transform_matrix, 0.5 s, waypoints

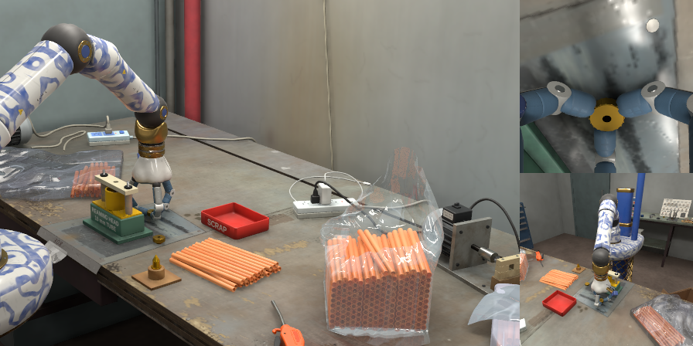R 589 226 1, -1 0 -100, 67 -74 0, 20, tips 0 -18 132, 16 9 131, -16 8 132. Base. Camera -387 -1312 718, 61 72 -32, 77 -64 2
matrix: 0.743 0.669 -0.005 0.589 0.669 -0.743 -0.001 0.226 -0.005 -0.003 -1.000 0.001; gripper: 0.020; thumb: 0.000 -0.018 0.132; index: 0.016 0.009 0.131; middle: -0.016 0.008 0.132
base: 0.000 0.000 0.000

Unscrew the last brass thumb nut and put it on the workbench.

matrix: 0.749 0.663 -0.005 0.589 0.663 -0.749 -0.001 0.226 -0.005 -0.002 -1.000 0.001; gripper: 0.026; thumb: 0.000 -0.021 0.132; index: 0.018 0.010 0.131; middle: -0.019 0.010 0.132
